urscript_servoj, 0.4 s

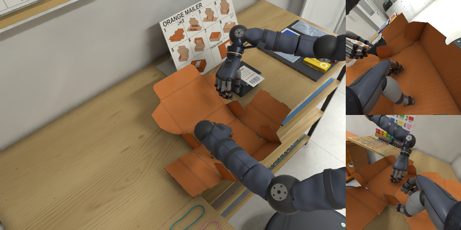R joints 53 17 -33 46 81 -90 -59, 587 -132 966, -33 16 -93, 25 97 8, 35, tips 15 22 124, 21 72 125, 4 72 125, -12 73 122, -27 75 109. L joints 50 16 -59 53 87 -70 -81, 556 54 867, 0 -2 -100, 19 98 -2, 84, tips 15 2 124, 21 -96 125, 4 -97 125, -12 -97 122, -28 -97 106. Torso joints 826. Base. Camera 406 742 1855, 29 -58 -76, -89 -45 0
servoj([0.9170, 0.2908, -0.5679, 0.8034, 1.4149, -1.5702, -1.0294]) # right
rq_move(161) # right
set_thumb([0.015, 0.022, 0.124]) # right
set_index([0.021, 0.072, 0.125]) # right
set_middle([0.004, 0.072, 0.125]) # right
set_ring([-0.012, 0.073, 0.122]) # right
set_little([-0.027, 0.075, 0.109]) # right
servoj([0.8728, 0.2742, -1.0366, 0.9275, 1.5268, -1.2156, -1.4135]) # left
rq_move(32) # left
set_thumb([0.015, 0.002, 0.124]) # left
set_index([0.021, -0.096, 0.125]) # left
set_middle([0.004, -0.097, 0.125]) # left
set_ring([-0.012, -0.097, 0.122]) # left
set_little([-0.028, -0.097, 0.106]) # left
set_torso([0.826])
set_base([0.000, 0.000, 0.0000])

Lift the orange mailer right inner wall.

servoj([0.8574, 0.2725, -0.5720, 0.7795, 1.3980, -1.5135, -1.0831]) # right
set_middle([0.003, 0.072, 0.125]) # right
set_ring([-0.013, 0.073, 0.122]) # right
servoj([0.8640, 0.2627, -1.0305, 0.8855, 1.5397, -1.2144, -1.4516]) # left
rq_move(73) # left
set_thumb([0.014, -0.005, 0.125]) # left
set_middle([0.004, -0.094, 0.126]) # left
set_ring([-0.012, -0.096, 0.122]) # left
set_base([0.000, 0.000, -0.0003])
